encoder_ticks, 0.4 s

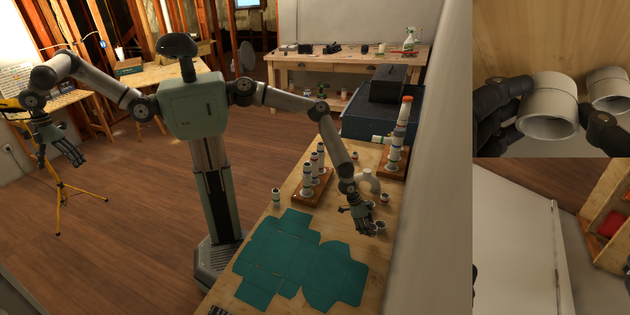R joints 11 135 -1 108 -74 42 31, 406 -497 604, 16 -1 -99, 14 99 1, 126, tips 0 -75 145, 23 74 147, 0 74 147, -23 74 147. L joints 56 67 -99 65 -29 -19 49, 512 685 73, 31 39 -87, -78 63 0, 45, tips 0 29 144, 23 -23 145, 0 -33 147, -23 -27 146. Torso joints 915. Base. Camera 1319 109 1102, -83 3 -55, 12 98 -13
2176,3588,2033,3276,1205,2528,2398,126,0,-75,145,23,74,147,0,74,147,-23,74,147,2690,2814,917,2786,1722,1836,2603,45,0,29,144,23,-23,145,0,-33,147,-23,-27,146,915,0,0,2048

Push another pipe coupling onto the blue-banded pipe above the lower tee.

2169,3589,2036,3272,1207,2528,2399,126,0,-75,145,23,74,147,0,74,147,-23,74,147,2685,3004,924,3030,1741,1793,2559,30,0,6,136,23,-15,143,0,-12,142,-23,-14,143,915,0,0,2048
